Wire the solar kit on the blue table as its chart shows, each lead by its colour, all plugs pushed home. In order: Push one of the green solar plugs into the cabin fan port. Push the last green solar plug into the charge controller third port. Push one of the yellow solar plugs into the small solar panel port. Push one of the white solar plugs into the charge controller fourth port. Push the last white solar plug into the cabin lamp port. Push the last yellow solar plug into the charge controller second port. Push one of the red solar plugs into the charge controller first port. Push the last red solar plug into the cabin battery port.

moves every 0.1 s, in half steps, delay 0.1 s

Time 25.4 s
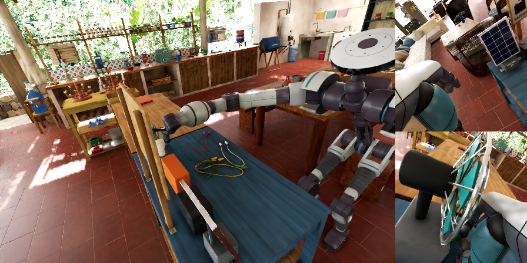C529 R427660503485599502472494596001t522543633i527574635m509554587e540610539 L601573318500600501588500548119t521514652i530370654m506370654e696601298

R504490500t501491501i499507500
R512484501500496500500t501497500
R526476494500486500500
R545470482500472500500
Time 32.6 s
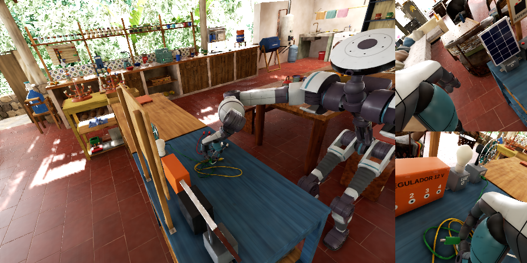C529 R495653445489598482426504567000t521544634i528565635m509556579e542609546 L601573318500600501588500548119t521514652i530370654m506370654e696601298

R452526500502572502500e473446418
R460528501502560502500e480456429
R470522500502542500500e488466449
R482512501502524500500e494478470
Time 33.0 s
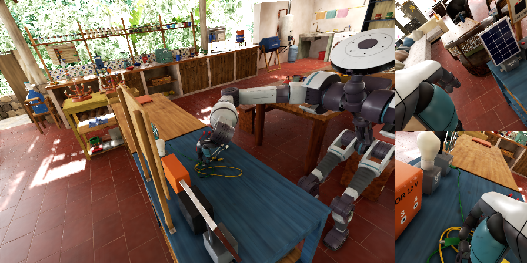C529 R485658445482598489464503593000t521544634i528564635m509556579e538600533 L601573318500600501588499548119t521514652i530370654m506370654e696601298

hold
R500500500
hold
hold
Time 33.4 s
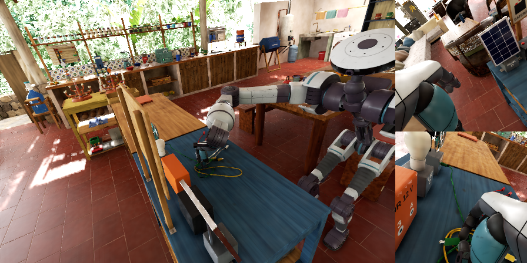C529 R484659446481598491471503596000t521544634i528564635m509556579e538598531 L601573318500600501588500548119t521514652i530370654m506370654e696601298

hold
R500500500
hold
R498500498500502500500
